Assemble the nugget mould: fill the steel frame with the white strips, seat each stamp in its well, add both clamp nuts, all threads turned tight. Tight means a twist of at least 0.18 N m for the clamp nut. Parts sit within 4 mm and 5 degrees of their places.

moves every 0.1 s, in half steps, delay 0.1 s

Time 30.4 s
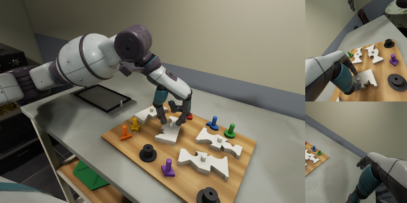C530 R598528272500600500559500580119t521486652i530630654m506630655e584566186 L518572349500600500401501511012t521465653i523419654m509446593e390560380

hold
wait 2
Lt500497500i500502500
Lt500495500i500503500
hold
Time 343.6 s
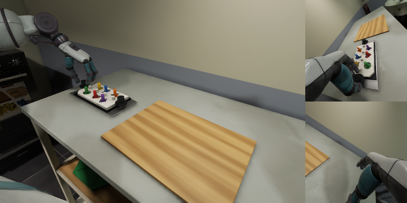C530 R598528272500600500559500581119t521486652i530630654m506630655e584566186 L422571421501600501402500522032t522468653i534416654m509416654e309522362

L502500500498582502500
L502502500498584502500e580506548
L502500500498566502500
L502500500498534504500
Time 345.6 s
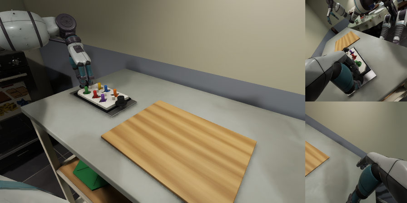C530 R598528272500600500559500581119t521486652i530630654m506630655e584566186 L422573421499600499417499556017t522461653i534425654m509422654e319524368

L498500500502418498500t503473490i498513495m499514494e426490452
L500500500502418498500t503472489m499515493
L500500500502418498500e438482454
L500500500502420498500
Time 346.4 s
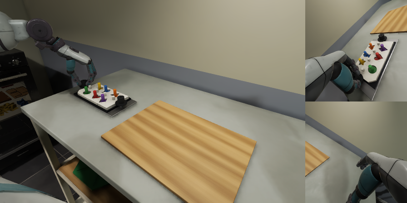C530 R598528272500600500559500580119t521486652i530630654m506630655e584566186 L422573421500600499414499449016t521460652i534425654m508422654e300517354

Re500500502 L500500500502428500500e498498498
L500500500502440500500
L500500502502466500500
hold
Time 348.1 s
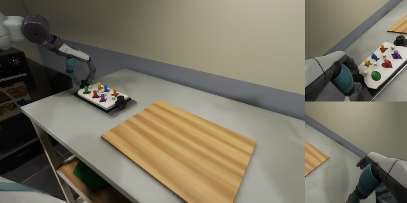C530 R598528272500600500559500581119t521486652i530630654m506630655e584566186 L422571421499600501418500443032t521468653i534415654m509416654e300518353

L500500504498576500500i500501500
L502500502498576500500e528514525
L502500502498578500500
L500500502498580500500
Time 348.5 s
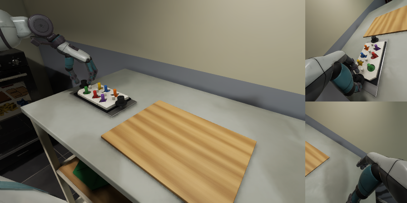C530 R598528272500600500559500580119t521486652i530630654m506630655e584566186 L422570421500600501400500493032t521469653i534416655m509416654e304521358

L500504500498582500500e560518546
L500502502498584502500
L502500502498584502500
L502498500498582502500e580504548
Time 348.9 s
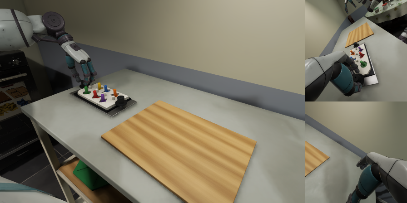C530 R598528272500600500559500581119t521486652i530630654m506630655e584566187 L422570421501600501413500549032t521468653i534416655m509416654e316525366

L502502500498564502500
L502500500498534502500
hold
hold
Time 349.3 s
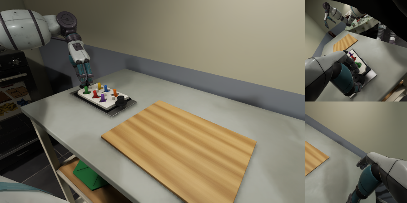C530 R598528272500600500559500581119t521486652i530630654m506630655e584566187 L422571421501600500431501572032t521468653i534416655m509416654e325526371

L500498500500500502500
hold
L500500500t500498500i500503500m500504500
L500504500t500496500i500505500m500505500
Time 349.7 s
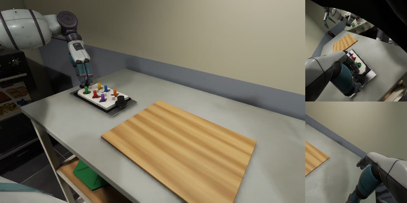C530 R598528272500600500559500580119t521486652i530630654m506630655e584566186 L422571421500600500431500572029t521467653i534418655m509418655e325525371

L500506500i500505500m500505500
L500506500t500497501i500505500m500505500
Lt500497501i500505500m500505500
L500504500t500496500i500505500m500500499
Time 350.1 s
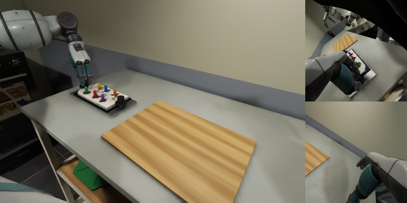C530 R598528272500600500559500580119t521486652i530630654m506630655e584566186 L422571421500600500431500572021t521464654i534423655m509422655e325526371

L498506500t500495498i499503499m500503498
Lt501483494i498507497m499509496
L500506500t503472490i497513495m499514495
L500508500t504469489i498515495m499516494
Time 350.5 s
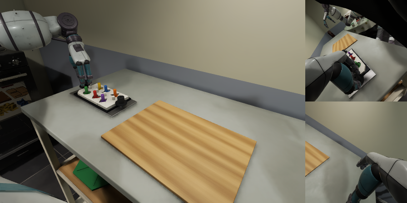C530 R598528272500600500559500581119t521486652i530630654m506630655e584566187 L422572421500600500431500572017t521462652i533424654m509423654e325526371

L500508500500482500500
L500508500500452500500e452494473
L498508500500428500500i497513495m499514494e434488461
L498508500500420500500
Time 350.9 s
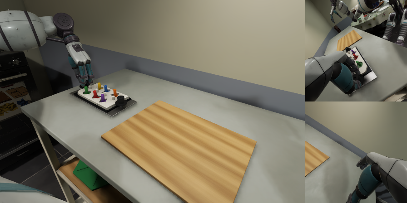C530 R598528272500600500559500581119t521486652i530630654m506630655e584566186 L422572421500600500413500550016t522462653i534426654m509424654e318525367

L498508500500418500500
L498508500502416498500
L498508500502418498500e442482456
L498508500502420498500e450476459
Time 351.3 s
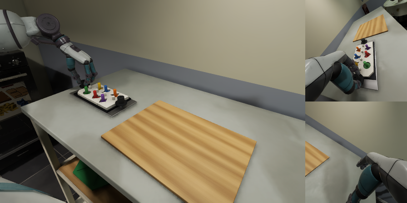C530 R598528272500600500559500580119t521486652i530630654m506630655e584566186 L422572421499600500400499494016t522461653i534425654m509424654e305522358

L498508500500422498500e461478466
L498508500500424498500e474478475
L498508500502424498500
L498508500502424500500e495494493
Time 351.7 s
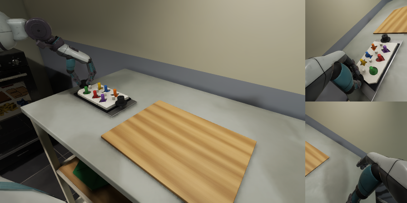C530 R598528272500600500559500580119t521486652i530630654m506630655e584566186 L422572421500600500417500444016t522461653i534425654m509424654e300517354

L498508500502430500500e502512502
L498508500500454500500
hold
hold
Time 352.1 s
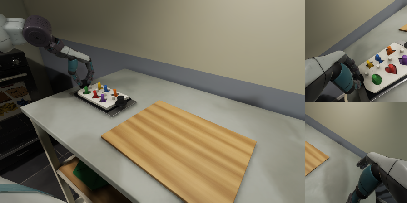C530 R598528272500600500559500581119t521486652i530630654m506630655e584566187 L422572421500600500441500420016t522461652i534425654m509423654e300519354

hold
Lt501485496i499508498m500508498
Lt500501500i500501500m500501500
Li500499500m500499500
hold
L498508500t500500499i499500500
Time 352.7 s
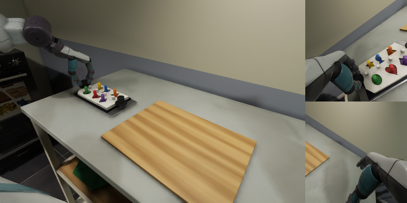C530 R598528272500600500559500581119t521486652i530630654m506630655e584566186 L422573421500600500441500420020t522463653i534422655m509421654e300519354

Lt500501500i499500500m500500499
Lt500505500i500496499m500496499
Lt500510501i500490499m500490500
Lt500511500i499485499m500486500
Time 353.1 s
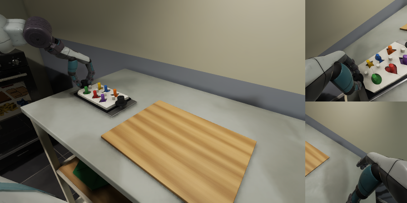C530 R598528272500600500559500581119t521486652i530630654m506630655e584566187 L422573421500600500441500419030t522468653i534417654m509417654e300519354

Lt499511500i499487500m500488500
Li500494500m500494500
Li500499501
Lm500500501
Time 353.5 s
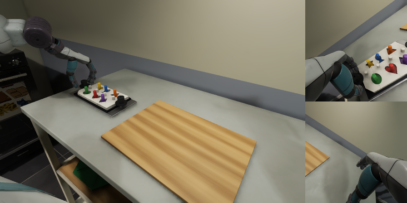C530 R598528272500600500559500580119t521486652i530630654m506630655e584566186 L422573421500600500441500419052t521478653i533406654m509405654e300519354

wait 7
L502500502
L504498504
L507494509
L509492513
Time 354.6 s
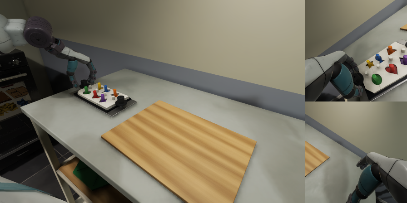C530 R598528272500600500559500580119t521486652i530630654m506630655e584566186 L422573421500600500441500419052t521479653i533406655m509405655e301519355

L519492514
L533496511
L541500514
L540500520
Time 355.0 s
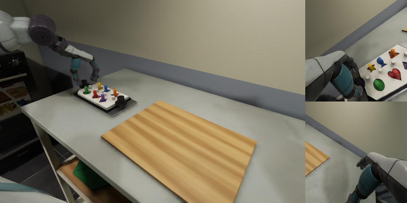C530 R598528272500600500559500580119t521486652i530630654m506630655e584566186 L427572424500600499441500420054t521481653i533406655m509405655e306518359

L527500531t501495501
L512500539t500492500
L496500540t497490500
L478500534t494492499e498496498
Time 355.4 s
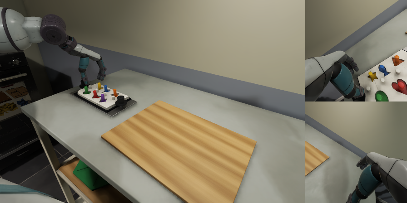C530 R598528272500600500559500580119t521486652i530630654m506630655e584566186 L433571430500600499441499419054t527480654i533406655m509405655e311518363

L464500520t492496500
L457500504t492501500
L461504484t494506500
L471504469t496510501
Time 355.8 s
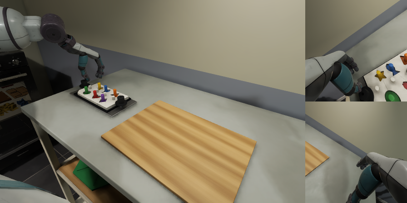C530 R598528272500600500559500580119t521486652i530630654m506630655e584566186 L426571433500600500441500419042t519468652i533406655m509405655e307518359

L486502462t500512501
L502500460t503511501
L519500468t505508501
L532500479t507504500e515492512
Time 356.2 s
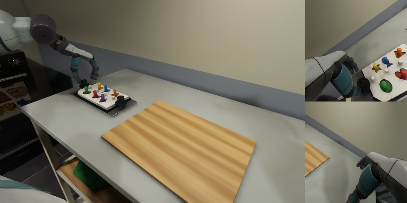C530 R598528272500600500559500581119t521486652i530630654m506630655e584566186 L424571426500600500441500420054t516481653i533406655m509406655e304519357

L536500498t505500500e526486519
L535500516t505496500
L525498529t503495500
L510502537t501492500
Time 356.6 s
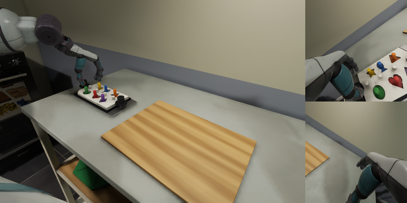C530 R598528272500600500559500580119t521486652i530630654m506630655e584566186 L431571426500600500441500419060t524486654i533406655m509406655e310517361

L496502538t498491499
L478502534t494491499
L464500520t491495499
L455502504t490500500
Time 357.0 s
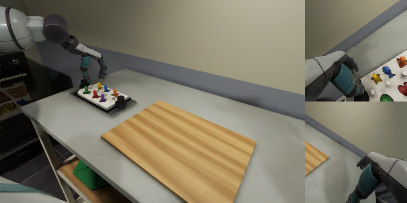C530 R599528272500600500559500580119t521486652i530630654m506630655e584566186 L431571433500600499441499419046t528472652i533406655m509406655e310518362

L459502486t491506501
L469504471t494511501
L486504462t499513502e472500479
L502502460t503511501e487494489
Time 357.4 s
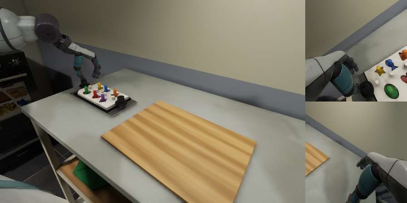C530 R598528272500600500559500581119t521486652i530630654m506630655e584566187 L423571430500600500441500419047t515473652i533406655m509406655e304519357

L519500468t505507501
L532498481t505503500
L536502498t505500500
L533500515t504498500
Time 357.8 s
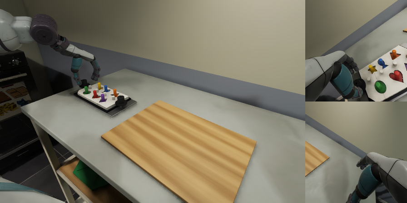C530 R598528272500600500559500580119t521486652i530630654m506630655e584566186 L428571424500600500441500420058t519485653i533406655m509406655e307518359

L523500528t502495500
L510500537t500493500
L496500538t498491500
L478502534t494491500e498494498
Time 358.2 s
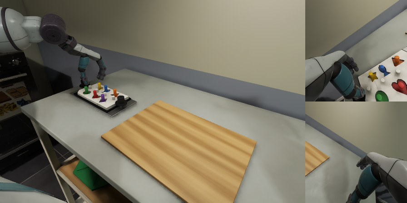C530 R598528272500600500559500580119t521486652i530630654m506630655e584566186 L433571429500600500441500419056t528483654i533406655m509406655e311518363

L464504522t492495499e485496488
L455504506t490499499
L457504486t491505500
L469504471t494510501
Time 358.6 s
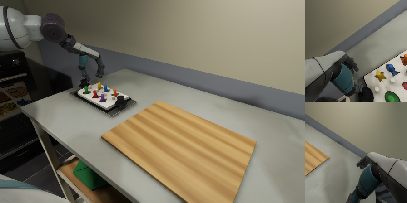C530 R598528272500600500559500580119t521486652i530630654m506630655e584566186 L427571433500600500441500419041t521467652i533406655m509406655e307518359

L482502458t498513502
L495502449t502511501
L500500456t505508501
L500500476t505502500
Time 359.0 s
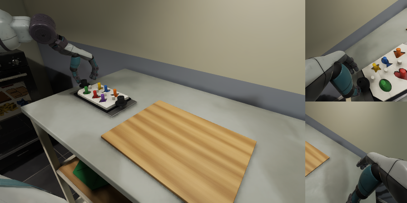C530 R598528272500600500559500581119t521486652i530630654m506630655e584566186 L423571425500600500441500420053t517480653i533406655m509406655e302519356

Lt503498500
Lt502497500
hold
hold
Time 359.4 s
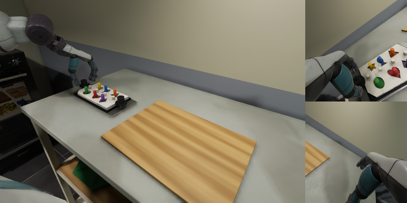C530 R598528272500600500559500580119t521486652i530630654m506630655e584566186 L423571423500600500441500419053t521479653i533406655m509406655e302519356

L522500504
L539500512e532490525
L544502521
L535500528
